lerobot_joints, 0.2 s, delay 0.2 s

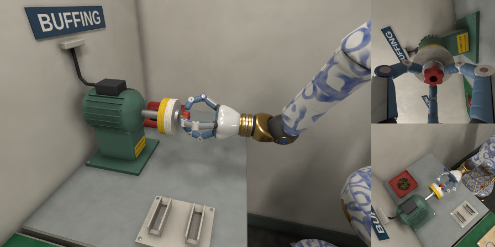R joints -31 42 -36 128 2 -73 -111, 663 -3 160, 100 0 -1, -1 73 -68, 47, tips 0 -31 133, 28 16 132, -27 16 133. Torso joints 449. Base. Camera 535 461 427, 21 -83 -51, -97 -25 0
{"j1.pos": -30.6, "j2.pos": 41.8, "j3.pos": -35.5, "j4.pos": 128.1, "j5.pos": 2.1, "j6.pos": -72.8, "j7.pos": -110.8, "grip.pos": 33, "thumb_x.pos": 0.0, "thumb_y.pos": -31.2, "thumb_z.pos": 132.6, "index_x.pos": 27.7, "index_y.pos": 16.1, "index_z.pos": 132.2, "middle_x.pos": -27.5, "middle_y.pos": 15.7, "middle_z.pos": 132.8, "t1.pos": 448.8, "forward.pos": 0.0, "left.pos": 0.0, "turn_left.pos": 0.0}

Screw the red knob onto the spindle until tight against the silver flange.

{"j1.pos": -44.5, "j2.pos": 51.6, "j3.pos": -52.1, "j4.pos": 128.0, "j5.pos": 5.2, "j6.pos": -71.8, "j7.pos": -148.5, "grip.pos": 33, "thumb_x.pos": 0.0, "thumb_y.pos": -31.2, "thumb_z.pos": 132.6, "index_x.pos": 27.6, "index_y.pos": 15.8, "index_z.pos": 132.3, "middle_x.pos": -27.9, "middle_y.pos": 15.8, "middle_z.pos": 132.0, "t1.pos": 448.7, "forward.pos": 0.0, "left.pos": 0.0, "turn_left.pos": 0.0}
